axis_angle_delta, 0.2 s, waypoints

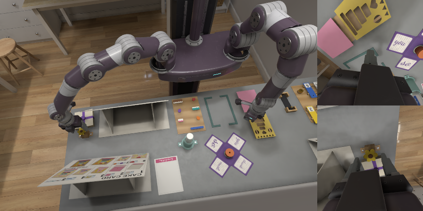R 252 -691 93, 1 0 -100, -1 -100 0, 64. L 337 220 93, -6 5 -100, 71 -70 -7, 0. Base. Camera 668 -259 1005, -47 2 -88, 14 99 -5

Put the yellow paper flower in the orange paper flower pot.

right position: -0.2 -0.2 -1.5; rotation: -0.33 -0.38 -0.86 0.6
left position: 0.0 0.0 0.0
base: 0.0 0.0 0.0
